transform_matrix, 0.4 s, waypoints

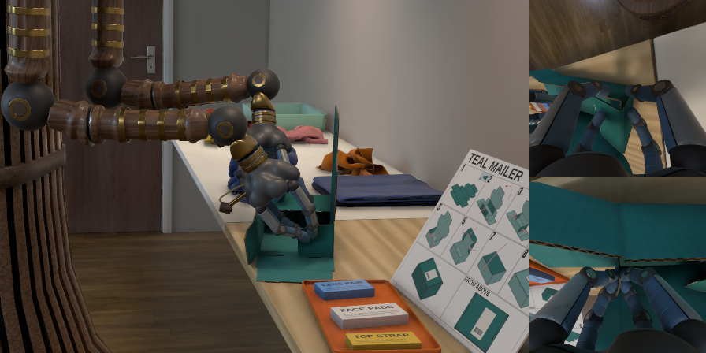R 619 -147 858, 60 12 -79, 47 75 47, 2, tips 0 -10 177, 12 2 178, 1 12 178, -11 0 177. L 501 70 874, 10 -40 -91, -72 60 -34, 62, tips 0 32 178, 32 0 179, 0 -49 178, -38 2 179. Base. Camera 737 -1822 1323, -12 97 -20, 99 13 3
right matrix: -0.649 0.469 0.599 0.619 0.652 0.749 0.119 -0.147 -0.393 0.468 -0.792 0.858; gripper: 0.002; thumb: 0.000 -0.010 0.177; index: 0.012 0.002 0.178; middle: 0.001 0.012 0.178; ring: -0.011 0.000 0.177
left matrix: -0.685 -0.722 0.100 0.501 -0.693 0.602 -0.396 0.070 0.226 -0.340 -0.913 0.874; gripper: 0.062; thumb: 0.000 0.032 0.178; index: 0.032 0.000 0.179; middle: 0.000 -0.049 0.178; ring: -0.038 0.002 0.179
base: 0.000 0.000 0.000

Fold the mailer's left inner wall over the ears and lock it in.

right matrix: -0.657 0.472 0.588 0.618 0.649 0.751 0.122 -0.147 -0.385 0.462 -0.799 0.850; gripper: 0.000; thumb: 0.000 0.002 0.170; index: -0.008 0.000 0.166; middle: 0.001 -0.009 0.165; ring: 0.007 0.000 0.166
left matrix: -0.671 -0.736 0.094 0.507 -0.735 0.643 -0.213 0.070 0.097 -0.212 -0.973 0.868; gripper: 0.050; thumb: 0.000 0.029 0.176; index: 0.025 0.000 0.175; middle: 0.000 -0.041 0.176; ring: -0.029 0.000 0.175
